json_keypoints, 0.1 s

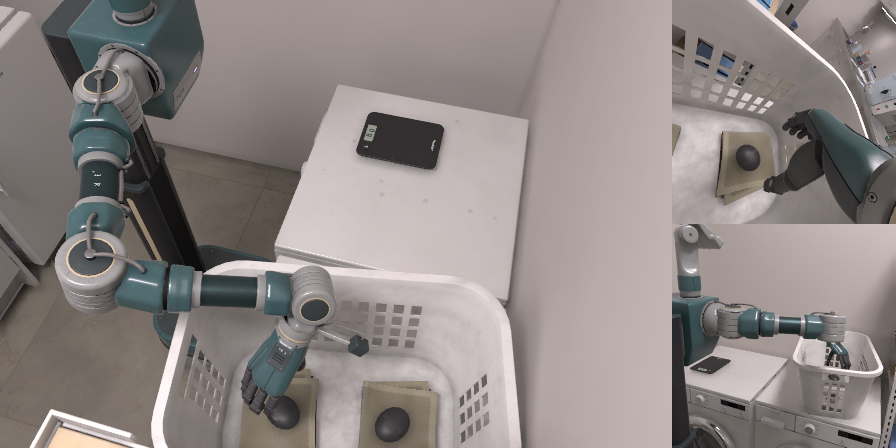R 468 -487 196, -9 9 -99, -31 -95 -5, 82, tips 15 -2 125, 21 95 125, 4 96 125, -13 96 121, -28 96 106. Camera 652 -788 1194, -15 55 -82, 96 27 0
{"arm": {"points": [478.8, -497.1, 315.3, 483.5, -438.3, 198.9, 451.7, -535.4, 193.5], "thumb": [14.8, -1.9, 124.6], "index": [21.4, 95.2, 125.2], "middle": [3.9, 95.7, 125.3], "ring": [-12.8, 96.0, 121.1], "little": [-27.7, 96.5, 105.9]}}

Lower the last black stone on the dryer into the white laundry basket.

{"arm": {"points": [482.6, -498.8, 369.3, 487.0, -439.9, 253.0, 455.0, -537.2, 247.7], "thumb": [15.5, -2.0, 124.3], "index": [21.4, 95.3, 125.2], "middle": [4.0, 95.9, 125.3], "ring": [-12.8, 96.2, 121.1], "little": [-28.1, 96.1, 106.4]}}
